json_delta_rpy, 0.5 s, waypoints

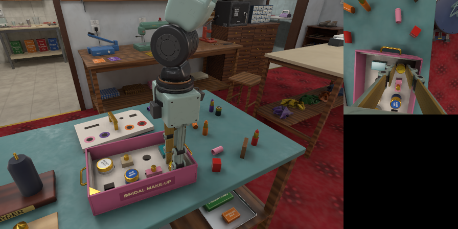R 624 521 52, 0 1 -100, -99 11 0, 37. Camera 228 739 478, 76 -41 -50, -47 -88 0

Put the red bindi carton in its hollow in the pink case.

{"arm": {"position": {"x": 0.0, "y": 0.0, "z": 16.3}, "rotation": {"roll": -0.6, "pitch": 0.1, "yaw": 0.0}, "grip": 0.24}}
